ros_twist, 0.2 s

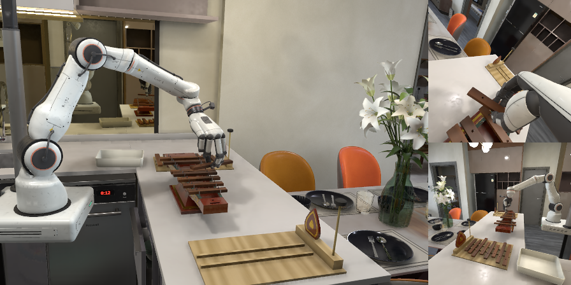R 633 171 184, 3 -3 -100, 53 -84 4, 19, tips 22 48 176, 33 88 178, 9 88 177, -14 60 80, -31 60 72. Base. Camera 476 -1143 589, 12 96 -24, 99 -11 5

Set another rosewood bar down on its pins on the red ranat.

twist: {linear: {x: -0.117, y: 0.200, z: 0.012}, angular: {x: -0.02, y: 0.01, z: -0.64}}
gripper: {position: 0.004}
thumb: {thumb_x: 0.000, thumb_y: 0.000, thumb_z: 0.000}
index: {index_x: 0.000, index_y: 0.000, index_z: 0.000}
middle: {middle_x: 0.000, middle_y: 0.000, middle_z: 0.000}
ring: {ring_x: 0.000, ring_y: 0.000, ring_z: 0.000}
little: {little_x: 0.000, little_y: 0.000, little_z: 0.000}
cmd_vel: {linear: {x: 0.000, y: 0.000}, angular: {z: 0.00}}
